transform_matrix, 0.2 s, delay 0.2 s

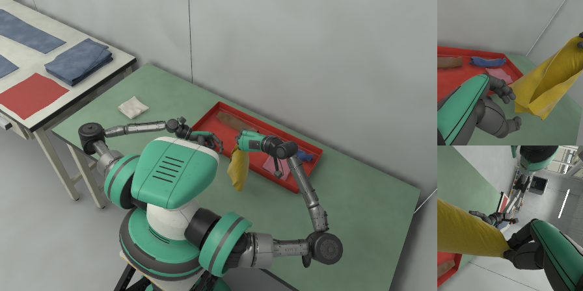R 444 -25 340, 65 60 -46, -68 73 -1, 0, tips 16 47 123, 25 52 126, 6 48 126, -10 43 56, -22 42 51. L 433 95 171, -33 -85 -41, -93 36 0, 33, tips 15 -23 124, 24 -70 125, 6 -71 125, -10 -40 66, -21 -39 59. Base. Camera -324 -413 1274, 55 36 -76, 57 -82 3
right matrix: -0.334 -0.683 0.650 0.444 -0.320 0.731 0.603 -0.025 -0.886 -0.007 -0.463 0.340; gripper: 0.000; thumb: 0.016 0.047 0.123; index: 0.025 0.052 0.126; middle: 0.006 0.048 0.126; ring: -0.010 0.043 0.056; little: -0.022 0.042 0.051
left matrix: -0.147 -0.934 -0.327 0.433 -0.387 0.358 -0.850 0.095 0.910 0.002 -0.414 0.171; gripper: 0.033; thumb: 0.015 -0.023 0.124; index: 0.024 -0.070 0.125; middle: 0.006 -0.071 0.125; ring: -0.010 -0.040 0.066; little: -0.021 -0.039 0.059
base: 0.000 0.000 0.000

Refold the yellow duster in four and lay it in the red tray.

right matrix: -0.334 -0.683 0.649 0.444 -0.321 0.730 0.604 -0.025 -0.886 -0.006 -0.463 0.340; thumb: 0.020 0.081 0.103; index: 0.017 0.030 0.115; middle: 0.003 0.028 0.113; ring: -0.011 0.043 0.056; little: -0.022 0.042 0.050
left matrix: -0.182 -0.896 -0.404 0.434 -0.371 0.443 -0.816 0.077 0.911 0.002 -0.413 0.181; gripper: 0.028; index: 0.024 -0.071 0.125; ring: -0.010 -0.040 0.067; little: -0.021 -0.039 0.060
